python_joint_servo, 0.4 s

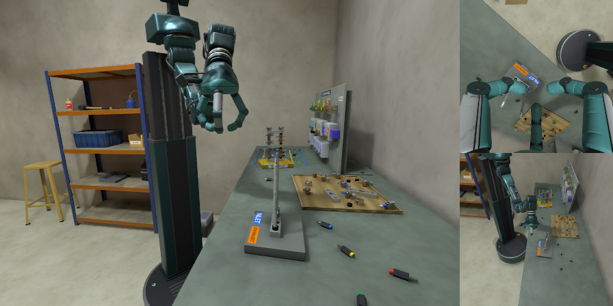R joints 10 44 97 -18 -105 -164, 577 -127 282, -2 -1 -100, -79 61 2, 38, tips 0 -27 137, 24 14 137, -24 14 136. Torso joints 779. Base. Camera 1031 -417 342, -80 56 -20, 58 82 -3
arm.servo_j([0.183, 0.769, 1.696, -0.318, -1.831, -2.859])
arm.gripper.move(0.038)
arm.move_thumb(0.000, -0.027, 0.137)
arm.move_index(0.024, 0.014, 0.137)
arm.move_middle(-0.024, 0.014, 0.136)
torso.move(0.779)
base.move(0.000, 0.000, 0.000)

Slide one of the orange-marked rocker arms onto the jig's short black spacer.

arm.servo_j([0.183, 0.768, 1.699, -0.318, -1.832, -2.859])
arm.move_index(0.023, 0.013, 0.137)
arm.move_middle(-0.024, 0.013, 0.136)
base.move(0.000, 0.000, 0.251)
